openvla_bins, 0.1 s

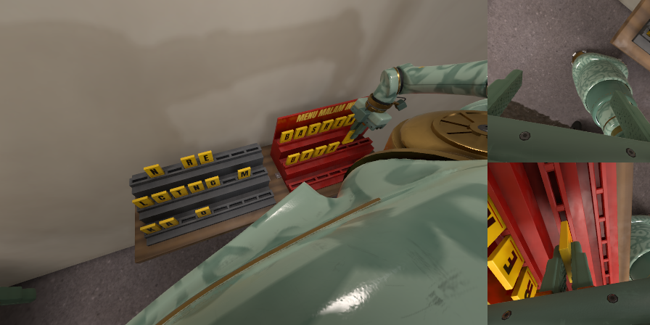R 409 -106 666, -10 59 80, 32 78 -54, 8. L -428 264 290, 0 56 83, 79 -51 34, 110. Base. Head -38 56. Camera 1458, 0 -56 -83

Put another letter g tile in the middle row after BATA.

128 131 134 128 128 128 0 128 128 128 128 128 128 255 128 128 128 128 128
